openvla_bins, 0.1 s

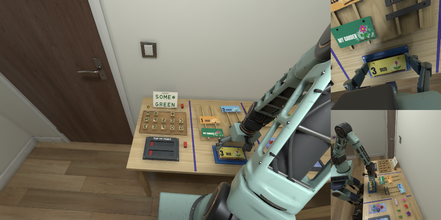R 330 199 697, -3 67 74, 100 5 -1, 119. Base. Camera 682, 0 -67 -74

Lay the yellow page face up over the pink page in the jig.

128 129 129 128 128 128 210 128 128 128
